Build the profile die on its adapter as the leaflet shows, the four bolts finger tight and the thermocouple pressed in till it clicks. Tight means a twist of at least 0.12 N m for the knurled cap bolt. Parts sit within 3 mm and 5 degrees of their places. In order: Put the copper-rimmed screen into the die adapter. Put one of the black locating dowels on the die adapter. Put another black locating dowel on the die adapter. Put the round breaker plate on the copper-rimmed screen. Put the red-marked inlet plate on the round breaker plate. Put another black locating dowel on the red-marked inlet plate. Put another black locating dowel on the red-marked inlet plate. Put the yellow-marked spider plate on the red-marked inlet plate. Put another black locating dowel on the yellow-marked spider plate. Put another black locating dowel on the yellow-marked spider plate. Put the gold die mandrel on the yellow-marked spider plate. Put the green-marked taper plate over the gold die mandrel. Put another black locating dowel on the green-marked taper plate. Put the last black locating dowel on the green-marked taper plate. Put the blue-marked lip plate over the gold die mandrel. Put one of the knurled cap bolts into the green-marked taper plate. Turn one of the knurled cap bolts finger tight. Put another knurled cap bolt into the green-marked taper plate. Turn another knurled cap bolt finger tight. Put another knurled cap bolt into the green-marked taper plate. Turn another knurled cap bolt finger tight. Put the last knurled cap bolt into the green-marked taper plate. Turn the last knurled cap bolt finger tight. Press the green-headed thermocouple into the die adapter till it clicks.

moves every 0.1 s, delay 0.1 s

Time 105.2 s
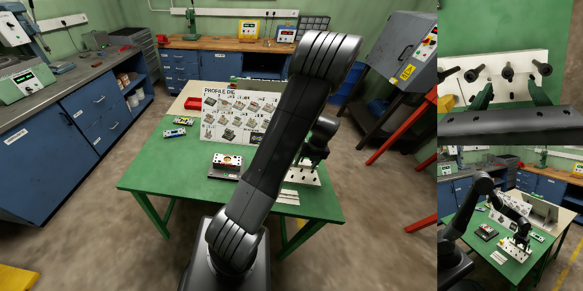C544 R599652373500600500599500483068e548525336

R499518500500500500460
R499515499
R499509499
R499502499500500500469
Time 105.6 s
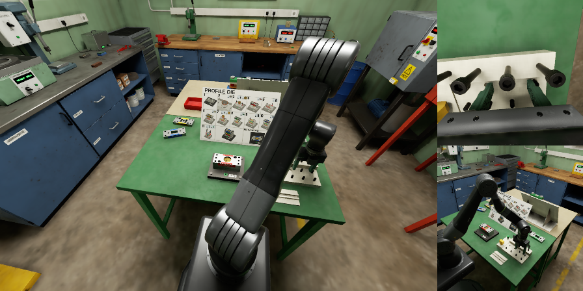C544 R599660373499600500599500483053e551529340

hold
hold
hold
hold
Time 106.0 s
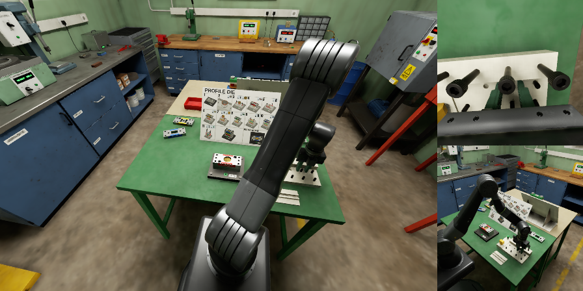C544 R599660373499600500599501483022e552529340

hold
hold
R499499499500500500478
hold
hold
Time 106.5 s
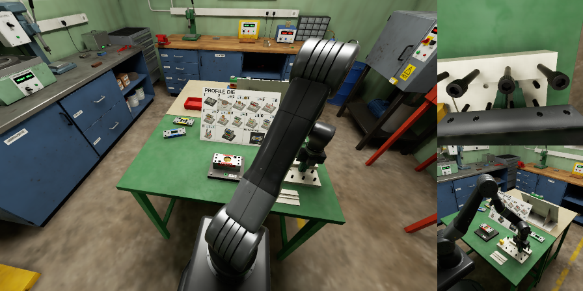C544 R599660373499600500599501483009e552529340

hold
R499494499
R499485499
R491475500
R477466500
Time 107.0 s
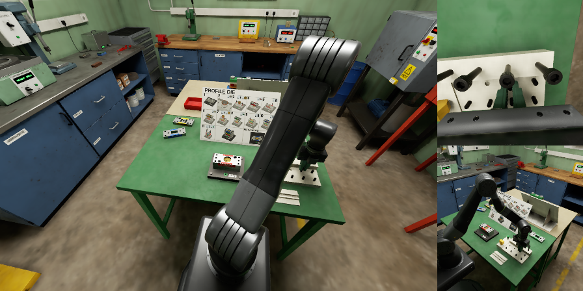C544 R599656373499600500599501483009e550528339

R461467501
R449476502
R443487503500500500500
R440492503
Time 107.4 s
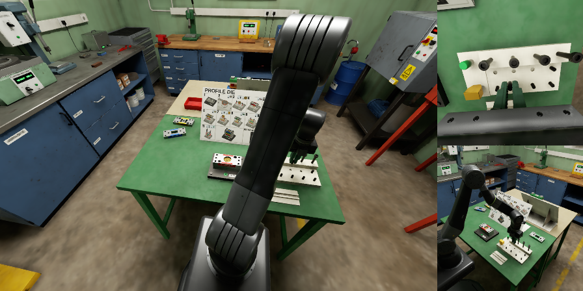C544 R581644374500600500599500483009e537519331

R440495503
R440495502
R440496502
R440496503
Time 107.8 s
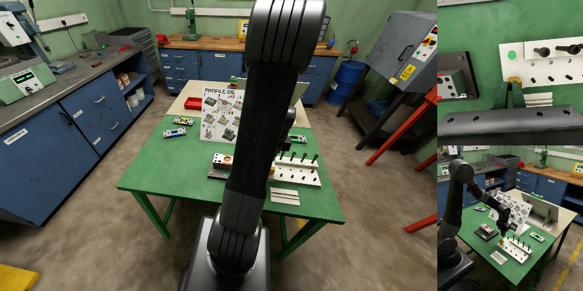C544 R555642375500600499599500483009e523513326

R440496503
R440496503
R440495503
R440495503
